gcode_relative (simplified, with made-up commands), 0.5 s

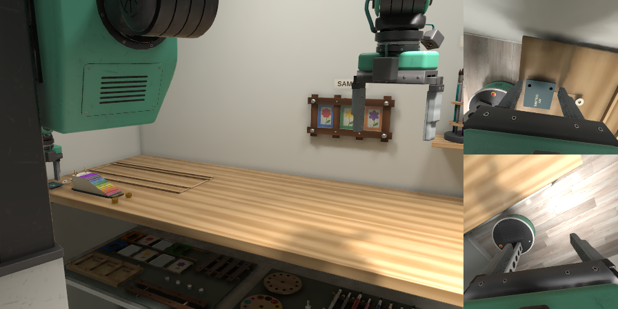R 363 -450 320, 0 0 -100, 0 -100 0, 110. L 151 728 28, 0 6 -100, 96 29 2, 68. Base. Camera -258 -757 424, 64 73 -22, 75 -66 -1

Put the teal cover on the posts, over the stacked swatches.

T1 G91 G1 X0.2 Y-0.6 Z-0.3
T2 G91 G1 X-0.1 Y-0.1 Z-4.3
